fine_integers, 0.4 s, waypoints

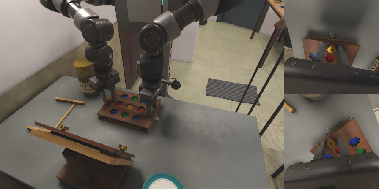R 552 -58 52, 0 0 -100, -86 50 0, 33. L 566 136 49, 0 0 -100, 99 -15 0, 34. Base. Camera 1011 251 517, -72 -25 -65, -29 96 -4
55184,-5821,5219,-15662,27233,-27,3348,56587,13595,4926,-23863,-20411,12,3371,0,0,0

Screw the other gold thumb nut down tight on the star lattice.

55202,-5847,5282,-26027,17585,-13,3348,56591,13576,4939,-12441,-28828,35,3371,-3,0,-4
